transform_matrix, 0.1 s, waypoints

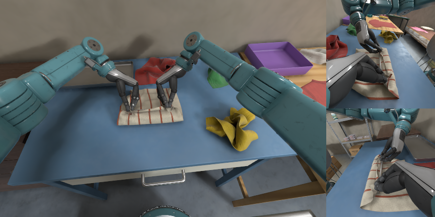R 510 -57 822, -73 3 -68, 22 95 -20, 0, tips 15 41 125, 22 49 125, 4 47 126. L 511 78 823, -73 -2 -68, -21 96 20, 0, tips 15 -40 126, 17 -53 126, 4 -48 126. Base. Head -6 54. Camera 178 -7 1261, 58 -6 -81, -10 -99 0
right matrix: -0.645 0.224 -0.730 0.510 0.300 0.953 0.026 -0.057 0.702 -0.202 -0.682 0.822; gripper: 0.000; thumb: 0.015 0.041 0.125; index: 0.022 0.049 0.125; middle: 0.004 0.047 0.126
left matrix: -0.651 -0.207 -0.731 0.511 -0.286 0.958 -0.016 0.078 0.703 0.198 -0.683 0.823; gripper: 0.000; thumb: 0.015 -0.040 0.126; index: 0.017 -0.053 0.126; middle: 0.004 -0.048 0.126
base: 0.000 0.000 0.000
head: -0.100 0.948

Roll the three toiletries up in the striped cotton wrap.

right matrix: -0.661 0.219 -0.718 0.512 0.296 0.955 0.019 -0.059 0.690 -0.200 -0.696 0.822; gripper: 0.013; thumb: 0.015 0.029 0.124; index: 0.022 0.064 0.126; middle: 0.004 0.063 0.126
left matrix: -0.661 -0.210 -0.720 0.513 -0.288 0.958 -0.014 0.079 0.693 0.198 -0.693 0.821; gripper: 0.007; thumb: 0.015 -0.032 0.125; index: 0.020 -0.061 0.126; middle: 0.004 -0.065 0.127
head: -0.096 0.948
